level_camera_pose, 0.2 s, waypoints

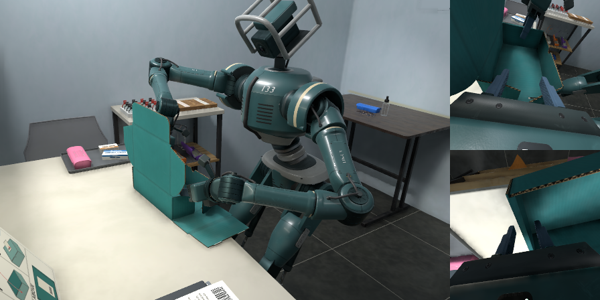R -225 510 1117, -20 97 -16, 62 0 -78, 40. L -77 497 937, -51 41 76, 84 2 55, 64. Base. Camera 1374, 1 37 93, 100 -3 0
R444627529480597484562500422040 L481624484449541576584502555064 B500500500

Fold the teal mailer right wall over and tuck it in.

R444628529480597484562500422040 L481626484449542575582499557065
